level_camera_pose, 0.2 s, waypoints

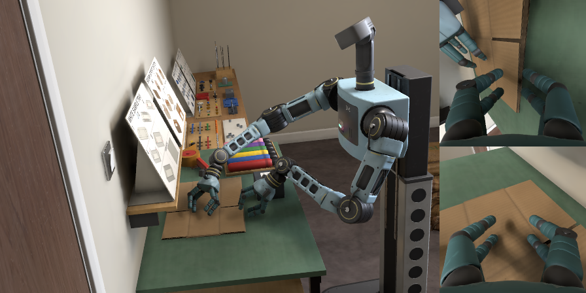R -172 917 1691, -38 60 -70, -88 -1 47, 52, tips 19 -34 131, 19 34 131, -19 34 131, -19 -34 131. L 1 918 1667, -73 69 -1, 69 73 1, 30, tips 19 23 131, 19 -23 131, -19 -23 131, -19 23 131. Base. Camera 1756, -4 37 93, 99 11 0
R457729673462560430412499547052t500500500i500500500m500500500r500500500 L500730667427569499569573501030t500500500i500500500m500500500r500500500 B500500500

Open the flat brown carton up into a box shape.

R457732673463561430412500547052i500500501m500498501r500496500 L497731667433574499574567500030i500500501m500500501
